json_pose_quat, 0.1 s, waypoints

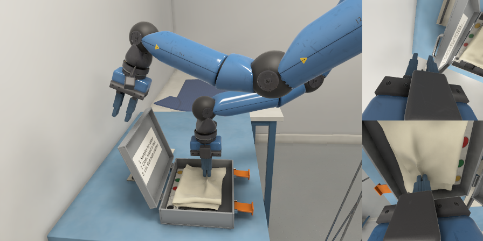R 540 -6 48, 0 0 -100, 99 12 0, 3. L 754 100 289, 40 5 -91, -91 -10 -41, 27. Base. Camera 379 746 579, 27 -87 -41, -96 -27 -7
{"right": {"position": [0.540, -0.006, 0.048], "rotation": [0.001, 0.664, 0.748, -0.001], "gripper": 0.003}, "left": {"position": [0.754, 0.100, 0.289], "rotation": [0.156, -0.729, 0.652, -0.138], "gripper": 0.027}, "base": [0.000, 0.000, 0.000]}

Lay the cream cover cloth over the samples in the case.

{"right": {"position": [0.538, -0.012, 0.048], "rotation": [0.002, 0.665, 0.747, 0.001], "gripper": 0.006}, "left": {"position": [0.753, 0.100, 0.289]}}
